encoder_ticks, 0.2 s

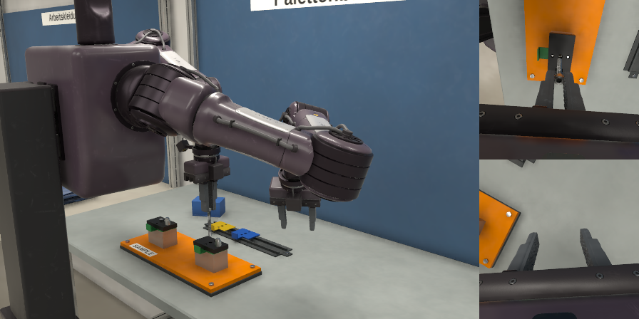R joints 54 59 -63 123 -72 -24 -77, 443 -155 169, 31 25 -92, 62 -78 0, 55. L joints 106 23 -112 124 -69 3 105, 335 55 183, -1 0 -100, 100 9 -1, 12. Torso joints 849. Base. Camera -362 -1002 605, 59 78 -23, 79 -61 -3
2665,2725,1329,3445,1234,1774,1168,55,3249,2307,775,3462,1263,2086,3237,12,849,0,0,2048

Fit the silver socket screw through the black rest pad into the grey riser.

2665,2724,1329,3445,1234,1774,1168,55,3234,2318,763,3458,1280,2067,3216,1,849,0,0,2048
